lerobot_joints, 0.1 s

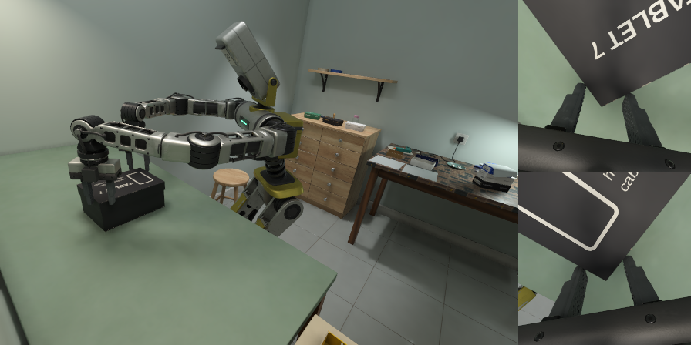R joints 92 7 -88 66 92 -92 -19, 511 2 105, -1 2 -100, 98 -21 -1, 44. L joints 89 22 -81 47 82 -97 -78, 603 219 109, 0 2 -100, -98 22 0, 45. Torso joints 334. Base. Camera 451 944 526, -38 -83 -41, -92 37 11
{"right_j1.pos": 91.8, "right_j2.pos": 7.0, "right_j3.pos": -87.6, "right_j4.pos": 66.1, "right_j5.pos": 91.5, "right_j6.pos": -92.4, "right_j7.pos": -18.5, "right_grip.pos": 40, "left_j1.pos": 89.4, "left_j2.pos": 21.8, "left_j3.pos": -80.6, "left_j4.pos": 46.7, "left_j5.pos": 82.0, "left_j6.pos": -96.8, "left_j7.pos": -78.2, "left_grip.pos": 41, "t1.pos": 333.6, "forward.pos": 0.0, "left.pos": 0.0, "turn_left.pos": 0.0}

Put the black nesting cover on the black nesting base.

{"right_j1.pos": 90.8, "right_j2.pos": 6.9, "right_j3.pos": -87.9, "right_j4.pos": 66.1, "right_j5.pos": 90.9, "right_j6.pos": -91.3, "right_j7.pos": -18.4, "right_grip.pos": 39, "left_j1.pos": 88.3, "left_j2.pos": 22.0, "left_j3.pos": -80.4, "left_j4.pos": 47.3, "left_j5.pos": 82.0, "left_j6.pos": -96.0, "left_j7.pos": -78.2, "left_grip.pos": 40, "t1.pos": 333.5, "forward.pos": 0.0, "left.pos": 0.0, "turn_left.pos": 0.0}
